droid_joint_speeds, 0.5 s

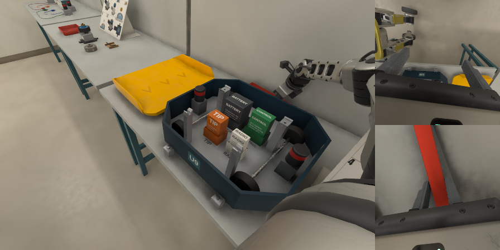R joints 71 71 -105 38 -60 38 -44, 435 -724 26, 40 -23 -89, -2 -97 24, 31. L joints 124 37 -86 97 -59 110 156, 380 151 406, 0 0 -100, 100 0 0, 110. Torso joints 461. Base. Head -32 45. Camera 109 -42 487, 60 -37 -71, -53 -85 0

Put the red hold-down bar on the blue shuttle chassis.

[0.33, 0.17, -0.06, 0.32, -0.38, 0.14, 0.27, 0.88, 0.00, 0.01, 0.00, 0.01, 0.00, 0.00, 0.00, 0.00, 0.000, 0.000, 0.000, 0.000, 0.00, 0.00]
